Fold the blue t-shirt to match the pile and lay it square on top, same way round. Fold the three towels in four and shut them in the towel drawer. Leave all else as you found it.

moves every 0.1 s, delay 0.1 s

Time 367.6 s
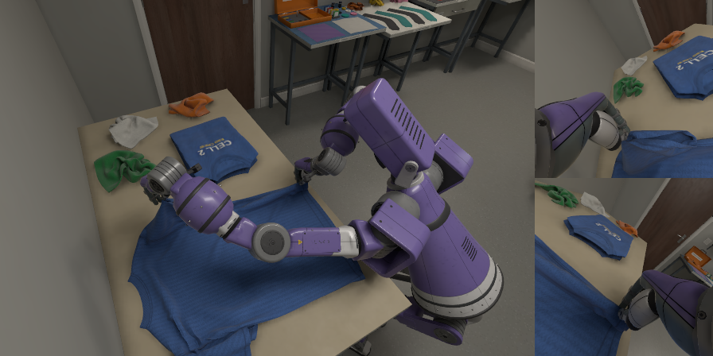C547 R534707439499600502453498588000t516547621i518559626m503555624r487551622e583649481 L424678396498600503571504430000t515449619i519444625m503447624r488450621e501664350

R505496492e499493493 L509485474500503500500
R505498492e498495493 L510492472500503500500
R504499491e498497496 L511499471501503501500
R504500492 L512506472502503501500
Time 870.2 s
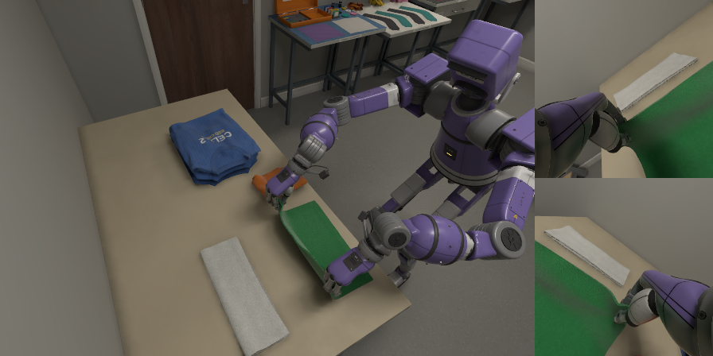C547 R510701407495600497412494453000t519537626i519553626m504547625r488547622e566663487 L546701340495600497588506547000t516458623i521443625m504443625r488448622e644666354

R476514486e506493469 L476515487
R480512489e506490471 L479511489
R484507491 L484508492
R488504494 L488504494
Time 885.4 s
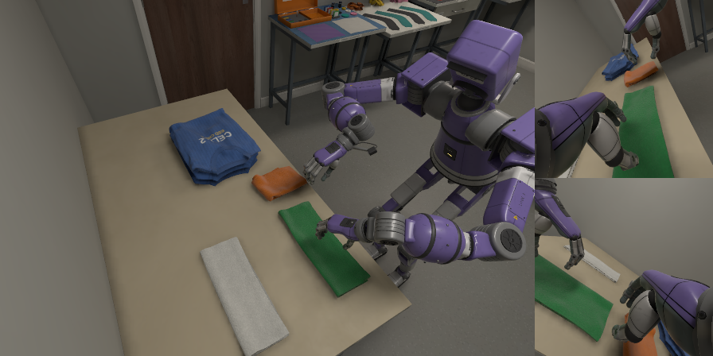C547 R545691429473595485416469455041t515519624i521575625m504575625r488576622e570667522 L553702377493600505575508435059t515490624i521416625m504416625r487415622e646668353

L487512511497517498500
L490515508497517498500
L492518506497517497500
L495519504497513498500
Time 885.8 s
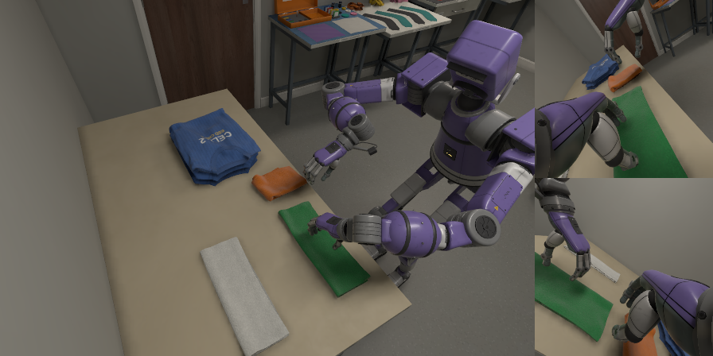C547 R545691429473595485416469455041t515519624i521575625m504575625r488576622e569667521 L548707381498600503557503418059t515490624i521416625m504416625r487415622e634666361

L498521503498509499500
L500520500499504499500
L500518500
L499510500
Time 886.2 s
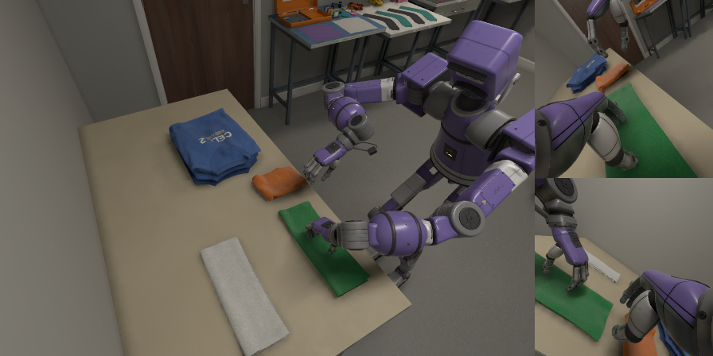C547 R545691429473595485416469455041t515519624i521575625m504575625r488576622e569667521 L548715381500600501548501412059t515490624i521416625m504416625r487415622e628666368

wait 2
L500500500
hold
L500502500
L500503499
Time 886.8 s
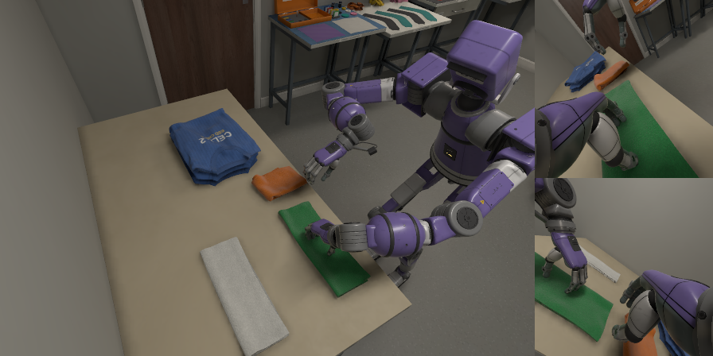C547 R545691429473595485416469455041t515519624i521575625m504575625r488576622e569667522 L547717382500600501548500412059t515490624i521416625m504416625r487415622e628667369

L500504500
L500503500
L500503500
L500503500
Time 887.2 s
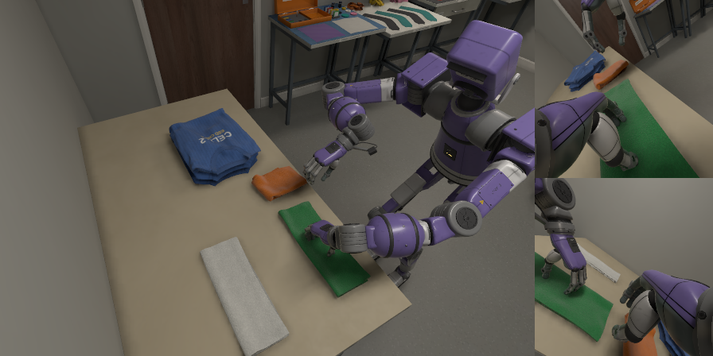C547 R545691429473595485416469455041t515519624i521575625m504575625r488576622e569667522 L547718381500600500548500412059t515491624i521416625m504416625r487415622e627667370

L500504500
L500504500t500499500i500501500r500502500
Lt501493500i500504500m501502500r500506500
Lt501487499i500507500m501504500
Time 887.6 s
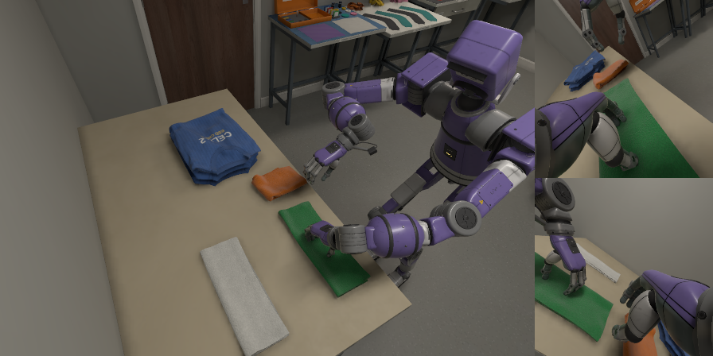C547 R546691429473595485416469455041t515519624i521575625m504575625r488576622e569667522 L547719382500600501548501412059t515491624i521416625m504416625r487416622e627667370

L501504500t501484499i500508500m500505500r500504500
Lt501487498i500508499m500505499r500504500
Lt500494499m500505499r500506500
Lt500498500m500504500r500506500
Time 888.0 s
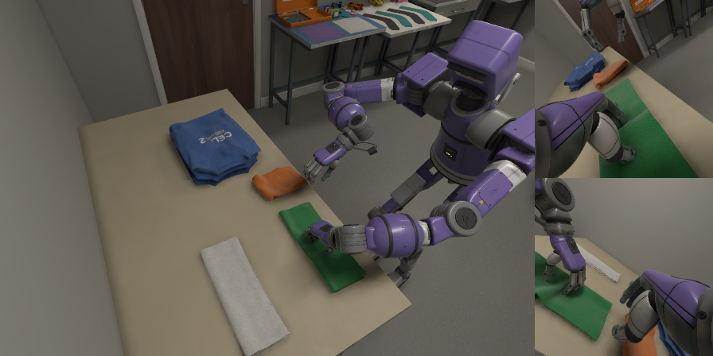C547 R545691429473595485416469455041t515519624i521575625m504575625r488576622e569667522 L547719382500600501548501412040t516477624i521423625m504421625r487422622e628667370

Lt500502501i500501501m500501501r500502500
Lt499507501i500498501m500498501r500497500
Lt499509501i500496501m500497501r500494500
Lt499510501i500495500m500497501
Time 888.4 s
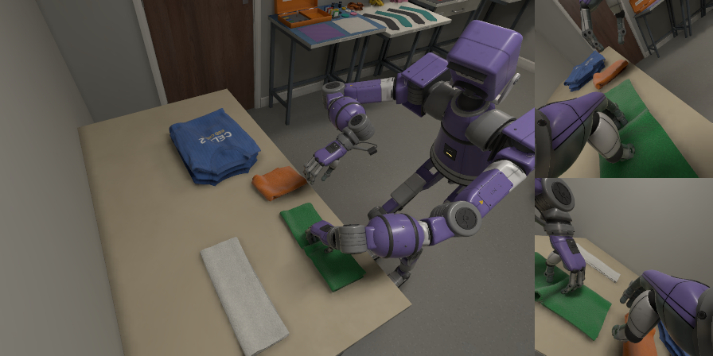C547 R546691429473595485416469455041t515519624i521575625m504575625r488576622e569667522 L547719382500600501548501412037t515477624i521425625m504424625r487425622e628668370

Lt500508501i500495500m500497501
Lt500507500i500496500m500497500
Li500496500m500497500
Lt500503500i500499500m500499500r500501500
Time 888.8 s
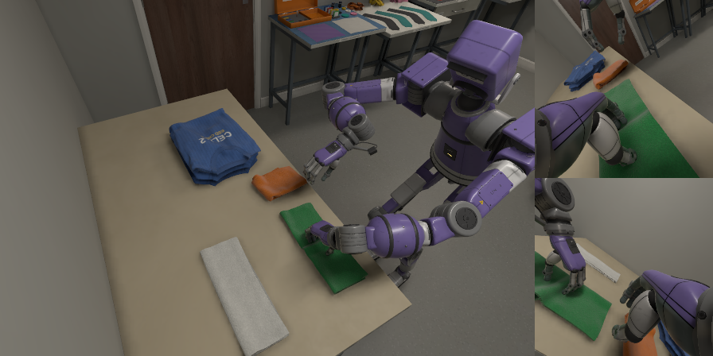C547 R546691429473595485416469455041t515519624i521575625m504575625r488576622e569667522 L547719382500600501548501412048t515485624i521421625m504422625r487421622e628667370

Lt501499500r500502500
Lt501488499i500506500m500502500r500505500
L500504500t502480497i499510499m500505499
Lt502477496i499513498m500506499r500504500
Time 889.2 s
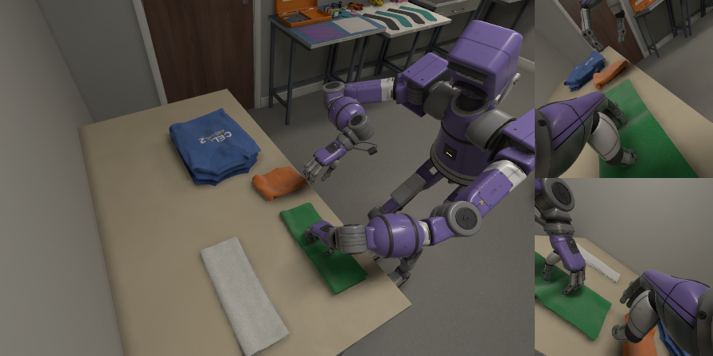C547 R546691429473595485416469455041t515519624i521575625m504575625r488576622e569667522 L547719382500600501548501412044t515481624i521423625m504422625r487424622e628667370

Lt501483496i500511498m500507499r500505500
Lt500494499i500507499m500505500r500506500
L501503499t499502501i500503500r500506500
Lt499505502i500501501m500501501r500505500
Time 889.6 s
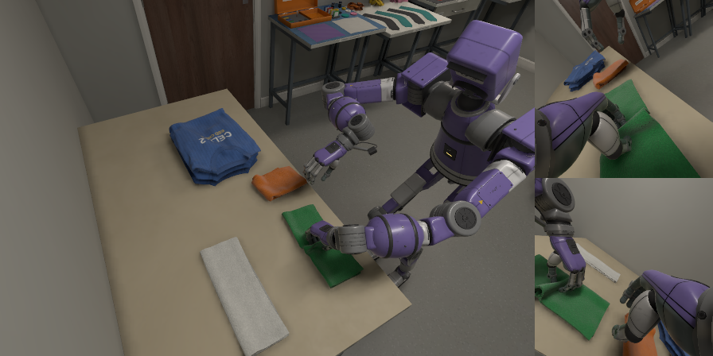C547 R545691429473595485416469455041t515519624i521575625m504575625r488576622e569667522 L547719382500600501548501412017t516464621i521433624m504430624r487430622e627668370

L501504499t499506502i500500501m500501501r500504500
Lt499505502
Lt500505502r500503500
hold
Lt500505501i500498501r500499500
Lt500507501i500496501m500498501r500495500
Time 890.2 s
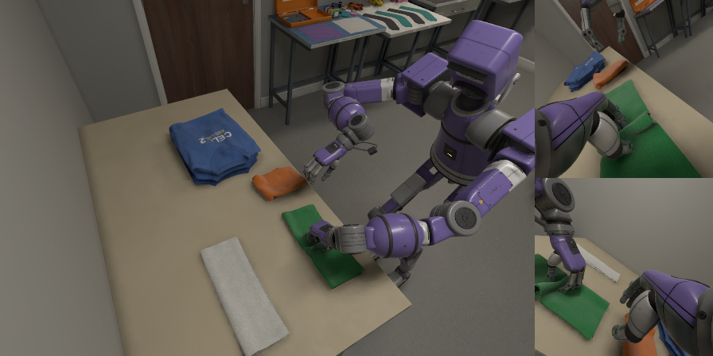C547 R546691429473595485416469455041t515519624i521575625m504575625r488576622e569667522 L547719382500600501548501412022t515469623i521434625m504431624r487435622e627668370

Lt500509501i500494501m500497501r500493499
Lt500508501m500497501r500494500
L501504499t500507501i500494500m500497501
Lt500507501
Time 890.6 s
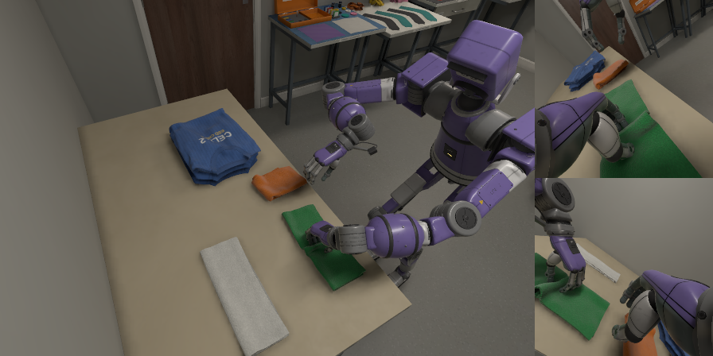C547 R546691429473595485416469455041t515519624i521575625m504575625r488576622e569667522 L547719382500600501548501412030t515475624i521431625m504429625r487428622e627667370

Li501495501m500497501
Lt500502500i501497500m500499500r500502500
Lt500493499i500502500m500501500r500505500
Lt501485497i500507499m500504499
L501503500t502478495i499511498m500506499
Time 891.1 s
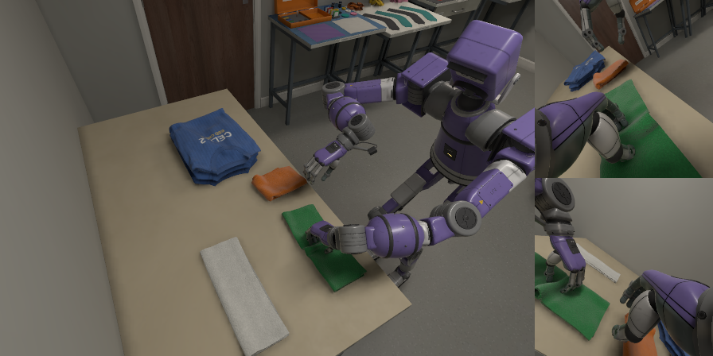C547 R546691429473595485416469455041t515519624i521575625m504575625r488576622e569667522 L547719382500600501548501412034t515477624i521428625m504428625r487430622e627667370

Lt502482495i500510498m500506499r500502500
L501504499i500508498m500505499r500503500
Lt500498500i500504500m500503500r500504500
Lt500501501i500502500m500501500
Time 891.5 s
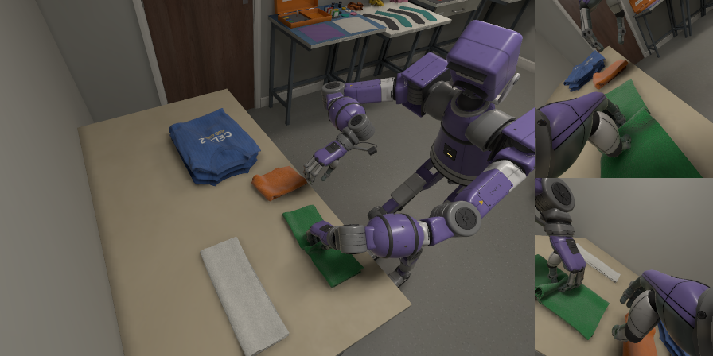C547 R545691429473595485416469455041t515519624i521575625m504575625r488576622e569667522 L547719382500600501548501412011t516461621i521436624m504434624r487434622e627668370

Lt499503501i500501500r500503500
L501504499t499503501r500503500
Lt499504502i500500501m500501501
Lt499505502i500499501m500500501r500500499
Lt499507502r500497499
L501505499t500501500i501500500r500501500
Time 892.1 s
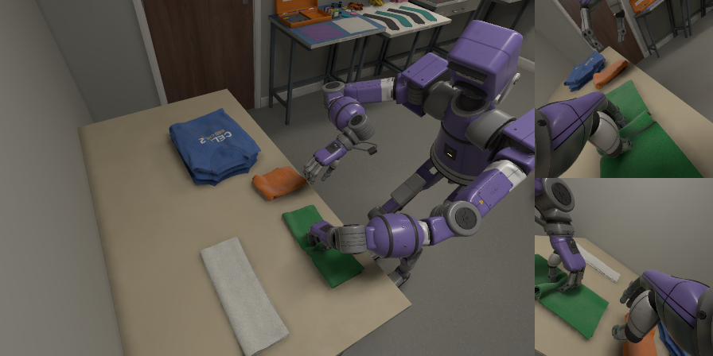C547 R546691429473595485416469455041t515519624i521575625m504575625r488576622e569667522 L547719382500600501548501412015t515465623i521436625m504435625r487438622e627668370

Lt500496499i500503499m500501500
Lt501488497i500506498m500503499r500503500
L501504499t502483494i499510497m500505498
Lm500504499
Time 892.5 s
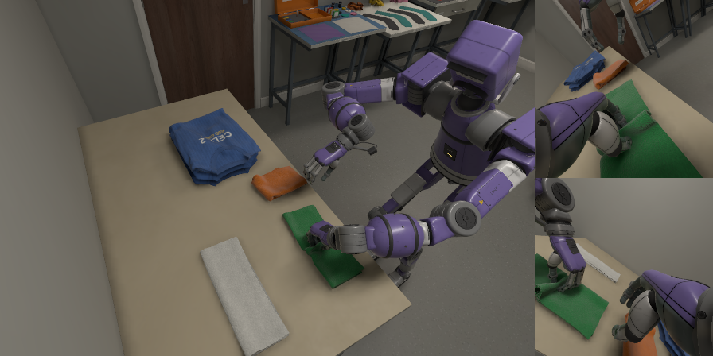C547 R546691429473595485416469455041t515519624i521575625m504575625r488576622e569667522 L547719382500600501548501412010t516462622i521437624m504436624r487439622e627668370

Lt501486495m500504499r500501500
hold
Li500509498m500504499r500501500
Li500510497m500505499r500502500
L500505499t502486494
hold
L501504499
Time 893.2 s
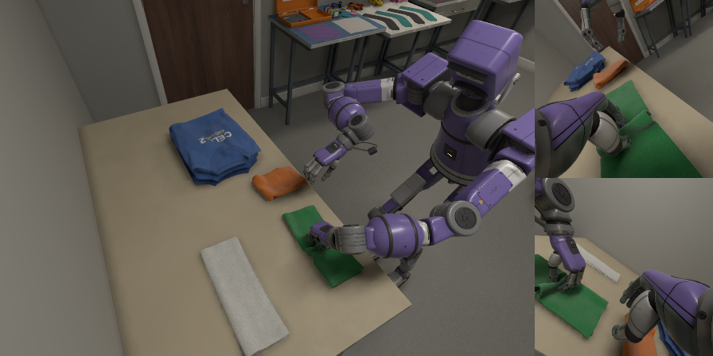C547 R546691429473595485416469455041t515519624i521575625m504575625r488576622e569667522 L547719382500600501548501412008t516461622i521439624m504438624r487440622e627668370

hold
hold
Lr500501500
hold
Li499510497
hold
Lt501485494
Li500510497
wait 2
L500500500500500500500
L500500499
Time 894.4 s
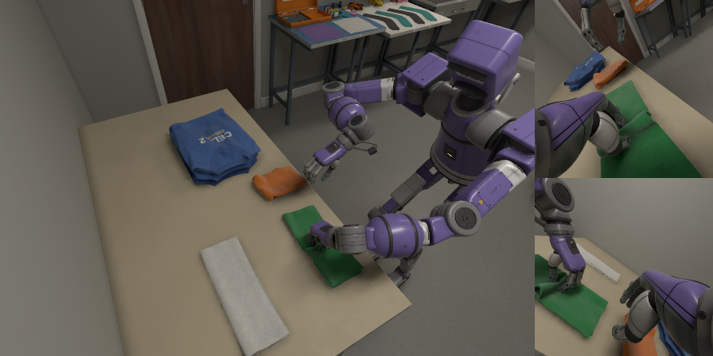C547 R546691429473595485416469455041t515519624i521575625m504575625r488576622e569667522 L547719382500600501548501412008t516461622i521439624m504438624r487441622e627668370

L501499499m501505499
L501497500499500499500
L501495500r500501500
L500494500
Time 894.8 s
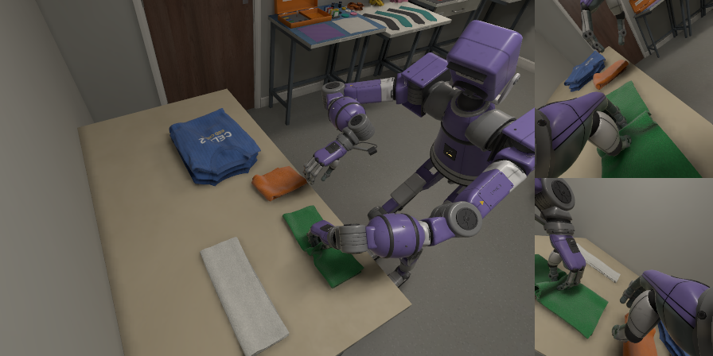C547 R545691429473595485416469455041t515519624i521575625m504575625r488576622e569667522 L547718382500600500548500412007t516461622i521439624m504439625r487441622e628667370

L500494499
L499493500r500501499
L500493500
L500493500
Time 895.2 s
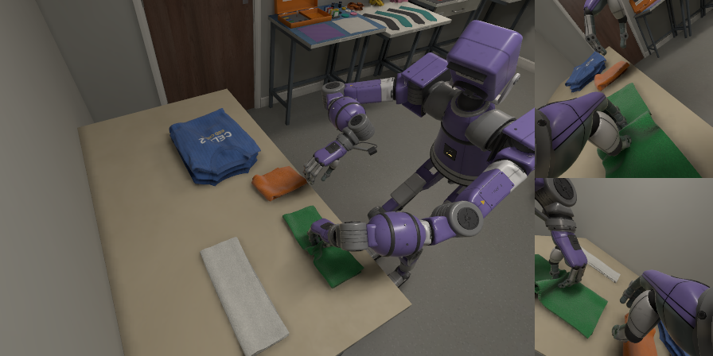C547 R545691429473595485416469455041t515519624i521575625m504575625r488576622e569667522 L547716382500600500548500412007t516461622i521439624m504439625r487442622e628666369

L500496500
hold
hold
L500500500i500510497
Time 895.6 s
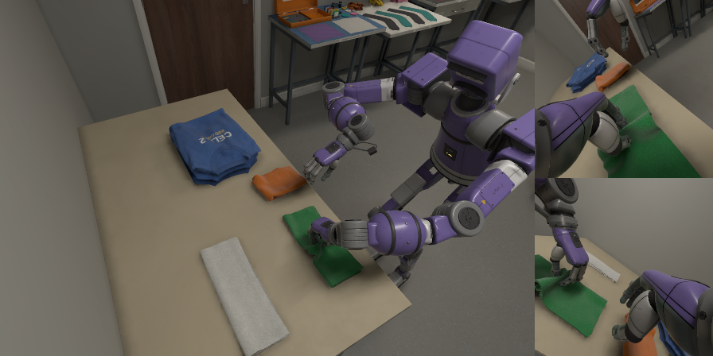C547 R545691429473595485416469455041t515519624i521575625m504575625r488576622e569667522 L547714382500600500548500412007t516461622i521440625m504439625r487442621e628666369

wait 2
Lt501484494r500501500
L500497500
R499499501 L500493500
R499499503499500501500 L500487500i499511497m500505498
R498499504 L500481500t501484494
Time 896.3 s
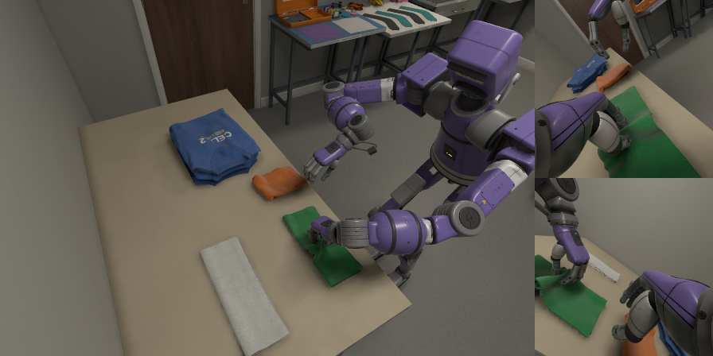C547 R545691429473595485416469455041t515519624i521575625m504575625r488576622e569667522 L547712382500600500548500412007t516461623i522439625m504439625r487442621e628665369

R497500504 L500475500r500501500
R496499505500500501500 L500469500t501483493i499511496
R496499506500500502500 L500465500500499500500m500506498r500502500
R496498506499500502500 L500464500
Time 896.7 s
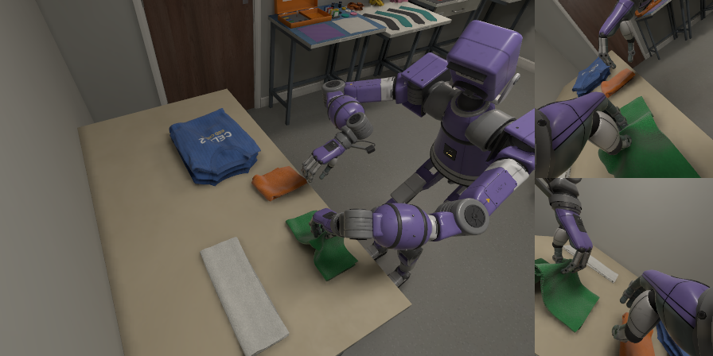C547 R544690431472595484417468455041t515519624i521575625m504575625r488576622e570667524 L547701382500600500548500412007t516461623i521440625m504439625r487443622e628661367

R495498505 L501465500
R495499505499500502500 L500465500
R494499505499500502500 L500464499500499500500t502482493e499479498
R493499505499500502500 L500465500e500479499
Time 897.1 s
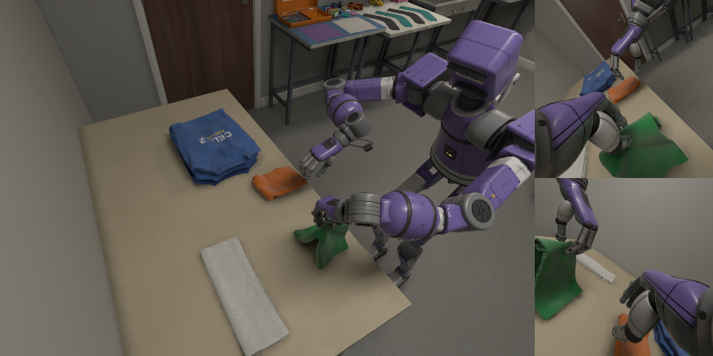C547 R542690433469594483418465455041t515519624i521575625m504575625r488576622e571666527 L547687382500600500549500413006t516461623i521440625m504439625r487444622e627655366

R492499504499500503500 L501469499500496500500
R493500502498500504500 L501477499500490500500
R493501500498500503500 L502485497500486500500
R492501499498500503500 L504488496500484500500
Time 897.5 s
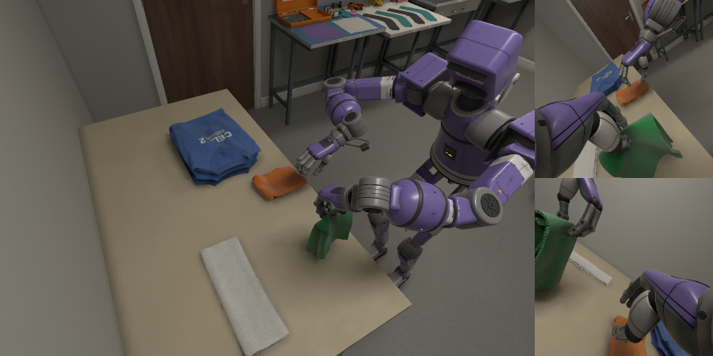C547 R539689434466592481419461456041t515519624i521575625m504575625r488576622e572666529 L548676381500600500554500416006t515461623i521440625m504439625r487444622e628648364

R491500498498500504500 L505490495500484500500
R491500498498500504500 L506491493501483500500
R490500497498500503500 L507492492501483501500
R490500497498500503500 L508493491500484501500
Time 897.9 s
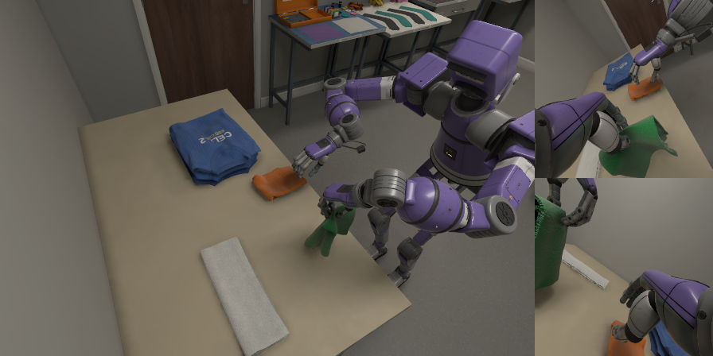C547 R535689433461590479421456457041t515519624i521575625m504575625r488576622e573667530 L550671379500600500574500433006t514461623i521440625m504439625r487444622e633649358

R489501497498500504500 L509493491500483500500
R490501496498500504500 L509493491500483500500e516496487
R490500496498500503500 L508494491500484500500
R491500496498501503500 L508495490500483500500
